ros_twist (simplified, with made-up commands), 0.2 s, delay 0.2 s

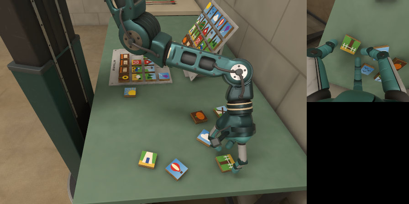R 487 -129 865, 1 0 -100, -40 92 0, 50, tips 0 -65 153, 15 8 152, -16 9 152. Base. Camera 338 -499 1378, -14 71 -69, 98 21 1

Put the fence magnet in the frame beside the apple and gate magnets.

twist: {linear: {x: 0.000, y: 0.000, z: 0.000}, angular: {x: 0.00, y: 0.00, z: 0.00}}
gripper: {position: 0.051}
thumb: {thumb_x: 0.000, thumb_y: 0.000, thumb_z: 0.000}
index: {index_x: 0.000, index_y: 0.000, index_z: 0.000}
middle: {middle_x: 0.000, middle_y: 0.000, middle_z: 0.000}
cmd_vel: {linear: {x: 0.000, y: 0.000}, angular: {z: 0.00}}
